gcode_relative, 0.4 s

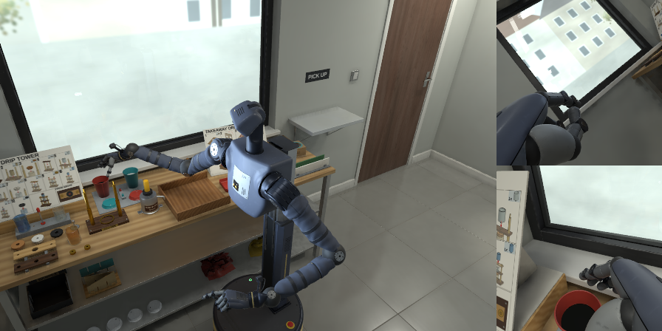R 528 -751 1014, 65 -1 -76, 6 -100 6, 96, tips 15 -12 123, 21 105 124, 4 106 126, -12 107 121, -28 104 103. L 418 264 862, 67 -33 -66, -56 36 -75, 0, tips 33 -78 94, 28 -110 121, 6 -40 64, -10 -37 59, -22 -38 54. Base. Camera 832 1059 2041, -50 -70 -51, -82 57 1

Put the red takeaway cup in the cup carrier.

T1 G91 G1 X1.1 Y-39.4 Z-33.9 A3.5 B-1.0 C-6.4 S96.0
